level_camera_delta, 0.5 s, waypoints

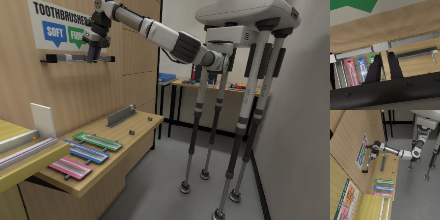R -326 43 736, -36 92 14, 37 0 93, 18. Base. Camera 1120, 2 33 94, 100 -7 0

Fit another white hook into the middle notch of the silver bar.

R500500500500500500518 B500500500
